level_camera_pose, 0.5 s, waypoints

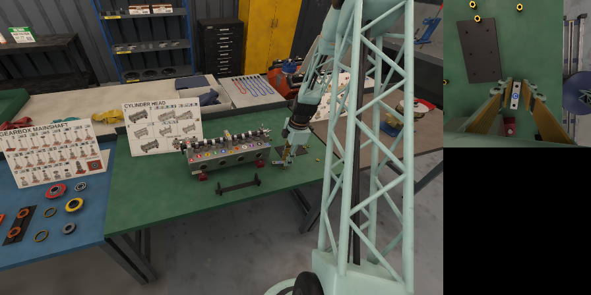R 352 780 734, 0 100 0, 5 0 -100, 29. Base. Head -16 43. Camera 1621, 0 68 73, 100 0 0
R588695433500600500505500400029 B500500500 E500500

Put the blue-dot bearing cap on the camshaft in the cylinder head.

R586690433500600500474500404078
